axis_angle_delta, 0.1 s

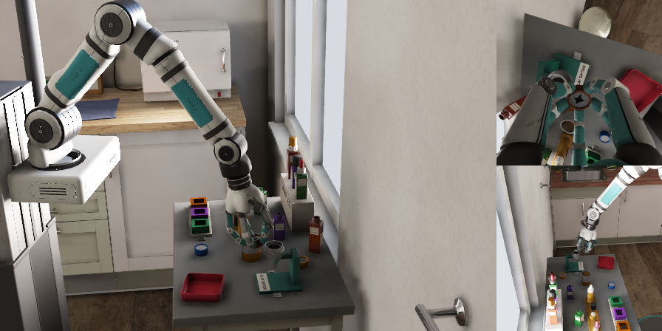R 605 -81 146, 23 -3 -97, -88 41 -22, 35, tips 0 -24 147, 23 -7 146, 15 21 146, -16 21 146, -24 -8 146. Camera 789 -1593 968, -12 92 -38, 99 12 -2

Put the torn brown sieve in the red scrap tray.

position: -4.6 -1.4 -2.1; rotation: -0.22 -0.92 -0.32 5.4; gripper: 2.0; thumb: 0.0 1.2 -0.5; index: -1.3 0.4 -0.6; middle: -1.0 -1.3 -0.8; ring: 1.0 -1.3 -0.8; little: 1.4 0.5 -0.6
